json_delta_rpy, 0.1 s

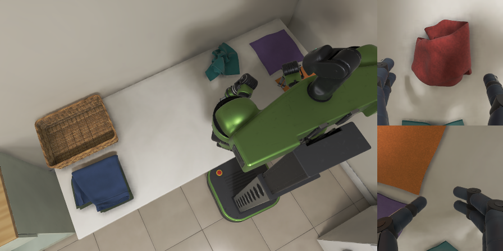R 388 -351 141, 0 0 -100, -57 82 0, 39, tips 0 -28 145, 12 27 147, -12 27 147. L 413 -20 90, 0 -2 -100, 30 95 -2, 126, tips 0 75 145, 12 -74 147, -12 -74 146. Base. Camera -159 455 1560, 34 -12 -93, -40 -92 -3

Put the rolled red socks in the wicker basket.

{"left": {"position": {"x": -0.3, "y": 0.7, "z": -6.6}, "rotation": {"roll": -0.1, "pitch": 0.1, "yaw": 1.1}}}
